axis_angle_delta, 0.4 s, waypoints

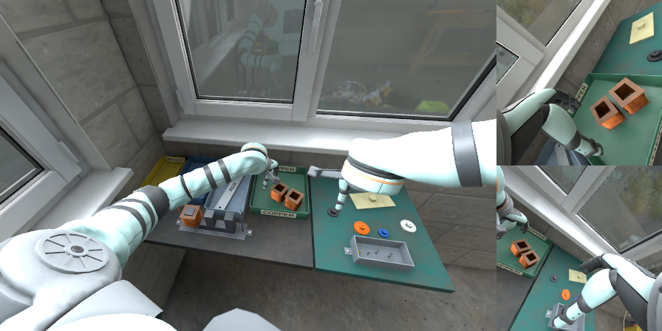R 463 5 303, 0 0 -100, 100 0 0, 81, tips 13 -10 103, 18 89 104, 3 90 105. L 564 231 128, 1 0 -100, -100 4 -1, 70, tips 13 2 104, 18 -80 106, 3 -81 105. Base. Camera 101 42 682, 62 37 -69, 49 -87 -3

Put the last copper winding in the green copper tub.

right position: 0.0 0.1 0.0; rotation: -0.60 -0.79 -0.07 0.1
left position: -12.4 10.4 0.0; rotation: -0.03 0.02 1.00 11.7; gripper: 7.0; thumb: 0.0 0.0 0.0; index: 0.0 0.0 0.0; middle: 0.0 0.0 0.0
base: 0.0 0.0 0.0
